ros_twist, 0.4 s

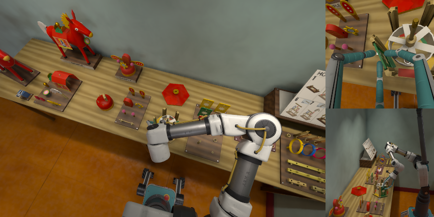R 486 117 114, 56 25 -79, -41 -75 -52, 23, tips 0 -18 200, 16 10 200, -15 8 200. Base. Camera 245 10 936, 40 10 -91, 23 -97 0

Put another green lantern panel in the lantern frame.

twist: {linear: {x: -0.001, y: 0.000, z: 0.025}, angular: {x: 0.00, y: 0.00, z: 0.00}}
gripper: {position: 0.023}
thumb: {thumb_x: 0.000, thumb_y: 0.003, thumb_z: -0.001}
index: {index_x: 0.000, index_y: 0.000, index_z: 0.000}
middle: {middle_x: 0.000, middle_y: 0.000, middle_z: 0.000}
cmd_vel: {linear: {x: 0.000, y: 0.000}, angular: {z: 0.000}}
